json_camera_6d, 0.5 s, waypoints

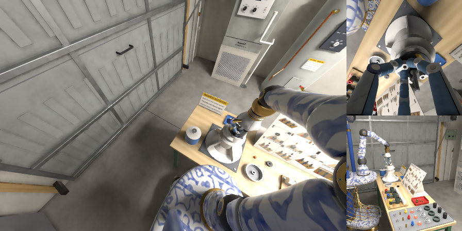R 323 84 577, 0 57 82, 42 -75 52, 10, tips 0 -12 147, 12 7 146, -12 7 146. Base. Camera 1483, 0 -57 -82
{"arm": {"position": [0.323, 0.084, 0.577], "rotation": [-0.909, -0.342, 0.241, 0.418, -0.747, 0.517], "gripper": 0.010, "thumb": [0.000, -0.012, 0.147], "index": [0.012, 0.007, 0.146], "middle": [-0.012, 0.007, 0.146]}, "base": [0.000, 0.000, 0.000]}

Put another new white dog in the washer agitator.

{"arm": {"position": [0.323, 0.084, 0.577], "rotation": [-0.909, -0.342, 0.241, 0.418, -0.747, 0.517], "gripper": 0.016, "thumb": [0.000, -0.016, 0.147], "index": [0.015, 0.009, 0.147], "middle": [-0.015, 0.008, 0.147]}, "base": [0.000, 0.000, 0.000]}
